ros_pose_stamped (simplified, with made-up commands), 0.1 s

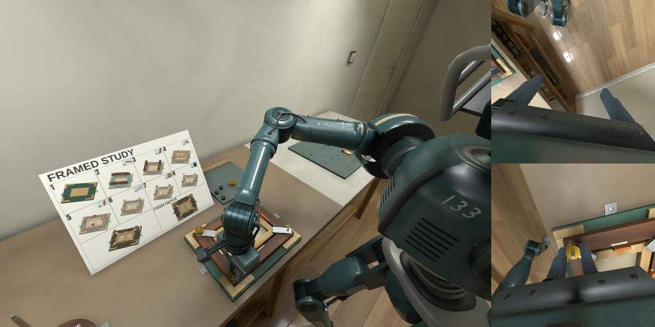R 463 -20 858, 0 0 -100, 65 -76 0, 25. L 348 290 1056, 0 0 -100, 0 100 0, 110. Base. Camera 482 296 1432, -6 -82 -57, -100 3 6
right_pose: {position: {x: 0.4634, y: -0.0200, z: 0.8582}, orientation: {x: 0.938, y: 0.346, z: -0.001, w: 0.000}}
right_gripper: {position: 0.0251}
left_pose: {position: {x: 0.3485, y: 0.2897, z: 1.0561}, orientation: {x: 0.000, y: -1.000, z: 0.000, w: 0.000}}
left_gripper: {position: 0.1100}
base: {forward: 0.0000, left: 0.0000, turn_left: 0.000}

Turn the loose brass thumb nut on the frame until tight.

right_pose: {position: {x: 0.4636, y: -0.0199, z: 0.8584}, orientation: {x: 0.940, y: 0.341, z: -0.001, w: 0.000}}
right_gripper: {position: 0.0361}
